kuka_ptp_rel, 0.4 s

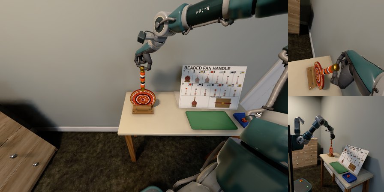R joints -18 146 12 98 -33 37 173, 559 -234 313, -3 0 -100, 94 34 -2, 11, tips 17 29 106, 18 64 107, 6 45 63, -10 43 56, -22 42 51. Torso joints 526. Base. Head -25 42. Camera 128 -39 554, 67 -31 -67, -42 -91 0

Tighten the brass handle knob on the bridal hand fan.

PTP_REL {A1 -3.58, A2 -5.96, A3 6.20, A4 -3.46, A5 0.51, A6 5.93, A7 -11.98}
GRIP(11.2)
SET_thumb({thumb_x -1.8, thumb_y -8.9, thumb_z 3.2})
SET_index({index_x -1.3, index_y 10.0, index_z 3.9})
SET_ring({ring_x 0.1, ring_y -1.3, ring_z 0.2})
